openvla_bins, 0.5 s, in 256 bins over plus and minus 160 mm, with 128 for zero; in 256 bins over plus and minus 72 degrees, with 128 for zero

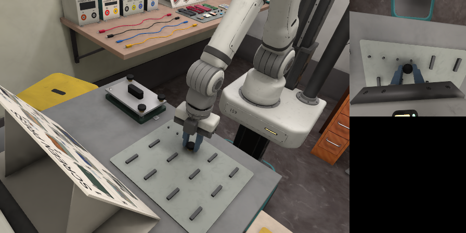R 48 81 728, -10 76 64, 85 40 -34, 26. Camera 544, 11 -77 -63

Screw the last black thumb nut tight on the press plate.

128 116 120 128 127 127 45
